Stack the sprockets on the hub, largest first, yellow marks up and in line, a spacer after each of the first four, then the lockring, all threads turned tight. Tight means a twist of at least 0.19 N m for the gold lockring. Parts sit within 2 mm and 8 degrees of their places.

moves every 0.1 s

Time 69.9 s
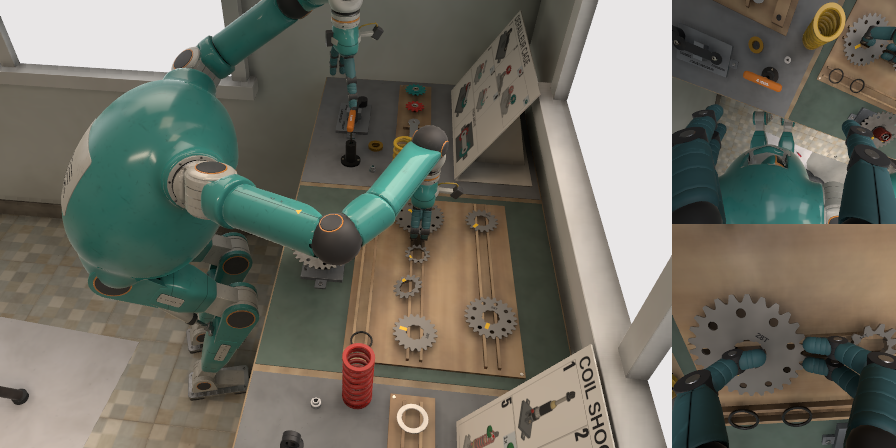C544 R546735494500600498487498401036t500473630i512525631m488525631e499688439 L503675549501600500523500403126t500575645i512426647m488426647e474651608

Rt500499500i500499500m500499500
Rt500504498i500498499m500498499
Rt500509497i500495498m500495498
R500497500
R500490500e499492501
R494482496499497500500t500508497i500494498m500494498
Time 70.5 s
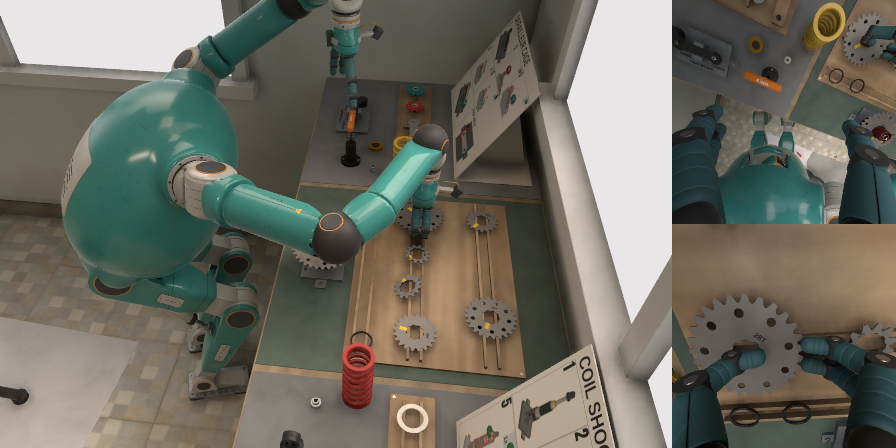C544 R546735494500600498487498401034t500473630i512524630m488524630e499687440 L503675549501600500523500403126t500575645i512426647m488426647e473651608

R483475489498492499500t500509497i500493498m500493498
R473473482498488498500t500509496
R467472477498486498500
R464474475497484499500
R463476475496484500500
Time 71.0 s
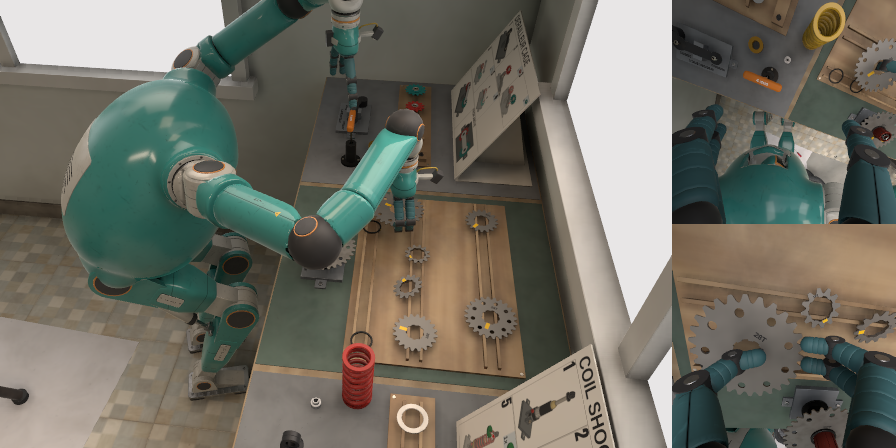C544 R532720485504600494509494401034t500473630i512524631m488524631e488681429 L503675549501600500523500403126t500575645i512426647m488426647e474651608

R462479474496484500500
R460483473496483500500
R459487472495483500500
R458491471495484500500
R461495473496485501500
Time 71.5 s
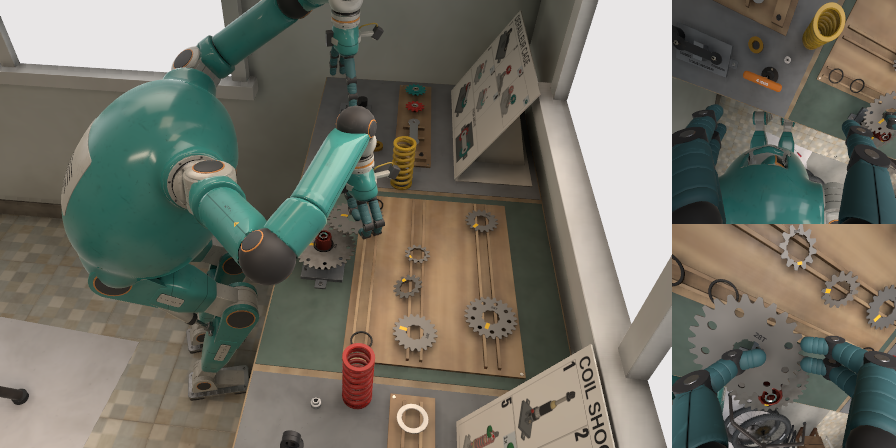C544 R513712471508599488536486408033t500473630i512524631m488524631e468676417 L503675549501600500523500403126t500575645i512426647m488426647e474651608

R467498478497487501500
R476500484498491501500
R484500490498494501500e481502493
R492500494
R497499497500499500500
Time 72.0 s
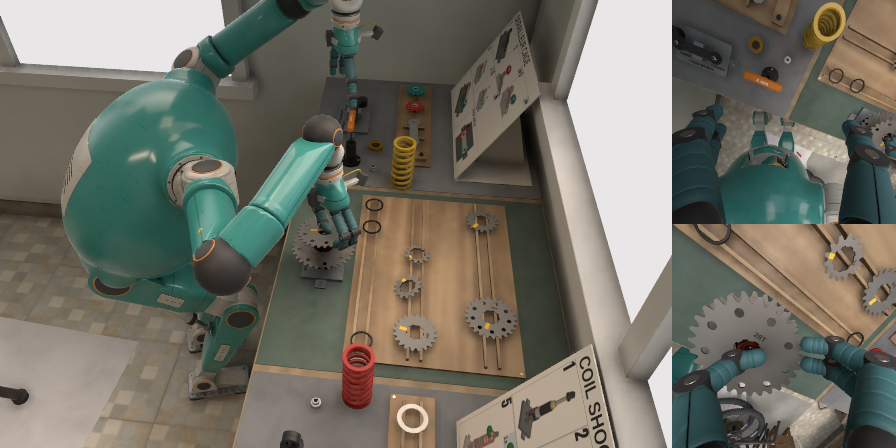C544 R498711462510598484552481417033t500473630i512524631m488524631e453676411 L503675549501600500523500403126t500575645i512426647m488426647e474651608

R498500498500499500500
hold
hold
hold
hold
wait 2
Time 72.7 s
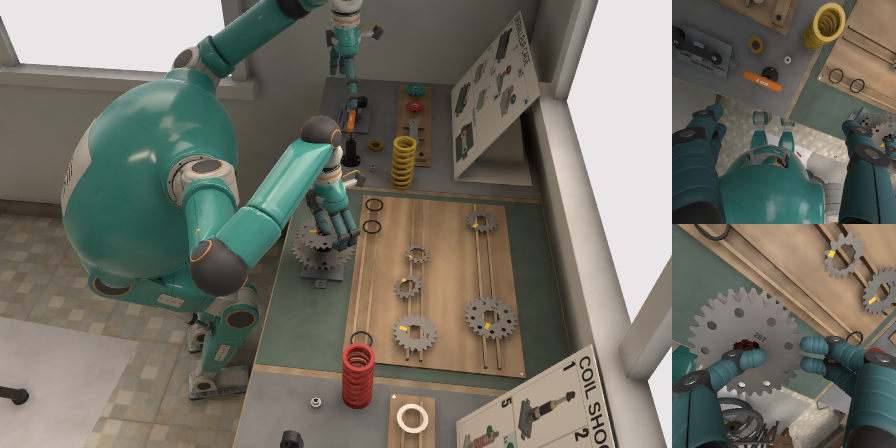C544 R498712461511598484553481417033t500473630i512524631m488524631e452676411 L503675549501600500523500403126t500575645i512426647m488426647e474651608

hold
R499501500
R499502501500500499500
R499502501500500498500
R499502501500500498500
R499503501
